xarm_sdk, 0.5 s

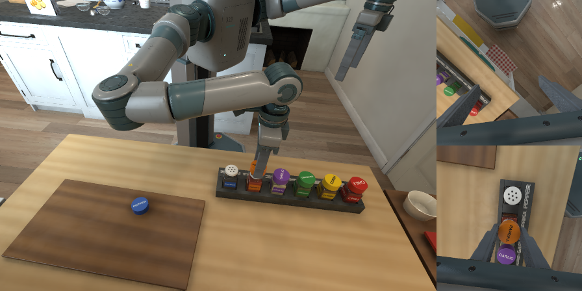R 536 -391 125, 0 0 -100, -53 85 0, 46. L 586 -17 318, 0 0 -100, 0 100 0, 128. Base. Camera 703 -800 593, -45 58 -68, 75 65 5
right.set_servo_cartesian([535.6, -391.4, 125.1, 179.8, -0.1, -147.7])
right.set_gripper_position(305)
left.set_servo_cartesian([586.0, -16.9, 318.3, 179.9, -0.1, -180.0])
left.set_gripper_position(850)
base.move(0.0, 0.0, 0.0)

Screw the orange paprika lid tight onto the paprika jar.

right.set_servo_cartesian([535.4, -392.4, 105.6, 179.8, -0.1, -147.8])
right.set_gripper_position(239)
left.set_servo_cartesian([585.8, -16.9, 318.4, 179.9, -0.1, -180.0])
